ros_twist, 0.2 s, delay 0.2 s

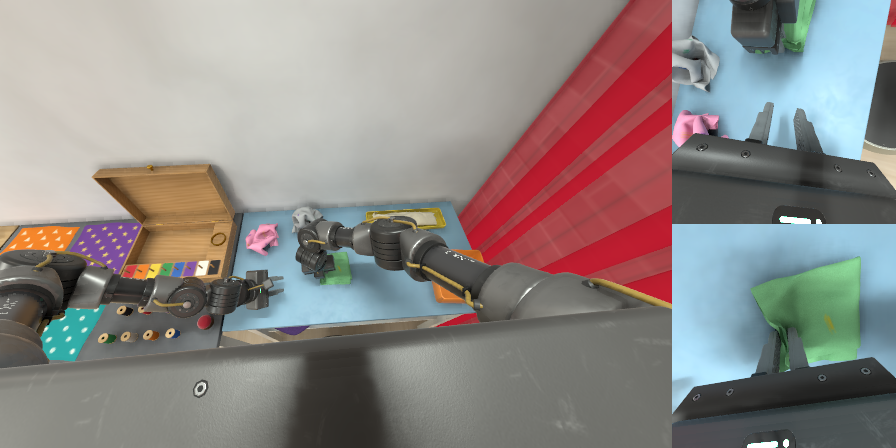R 441 16 16, 14 -13 -98, 2 -99 14, 13. L 378 166 87, 36 -50 -79, -91 1 -42, 30. Base. Head -5 57. Camera 119 -6 839, 54 -5 -84, -9 -100 0

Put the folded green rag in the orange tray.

right_twist: {linear: {x: 0.003, y: -0.016, z: 0.003}, angular: {x: -0.02, y: 0.00, z: 0.00}}
right_gripper: {position: 0.006}
left_twist: {linear: {x: 0.000, y: 0.000, z: 0.000}, angular: {x: 0.00, y: 0.00, z: 0.00}}
left_gripper: {position: 0.030}
cmd_vel: {linear: {x: 0.000, y: 0.000}, angular: {z: 0.00}}
head: {pan: 0.00, tilt: 0.00}
